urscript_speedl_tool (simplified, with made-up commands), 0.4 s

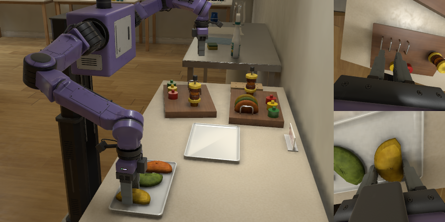R -99 627 892, 0 100 0, -22 0 -98, 57. L 166 434 1765, 1 100 0, 3 0 -100, 22. Base. Camera 649, 0 39 92, 100 -1 0

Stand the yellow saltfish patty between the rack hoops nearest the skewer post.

right: speedl(in_tool([0.001, -0.003, -0.019, 0.00, -0.01, 0.00]), a=5)
right: rq_move(109)
left: speedl(in_tool([-0.008, 0.031, -0.013, -0.08, -0.05, -0.03]), a=5)
left: rq_move(195)
set_base([0.000, 0.000, 0.000])
